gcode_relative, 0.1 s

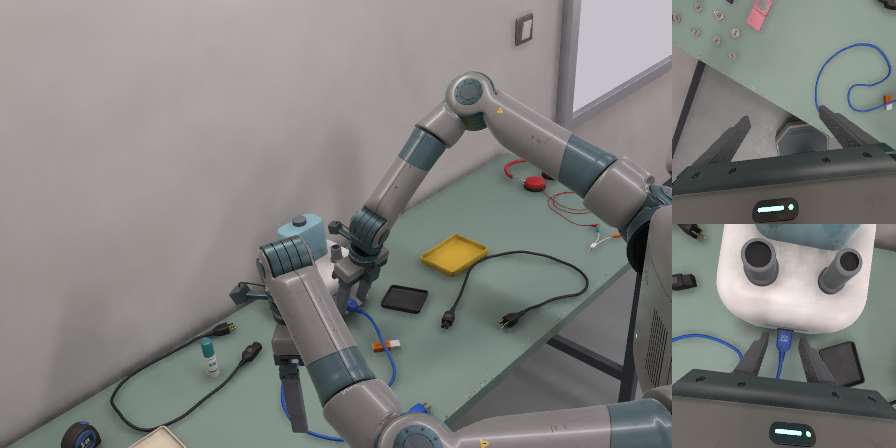R 681 -384 62, 26 -22 -94, -64 -77 1, 56. L 683 96 246, 0 0 -100, 0 -100 0, 128. Camera 441 923 1074, 16 -84 -51, -99 -13 -10

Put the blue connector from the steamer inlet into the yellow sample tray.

G4 P0
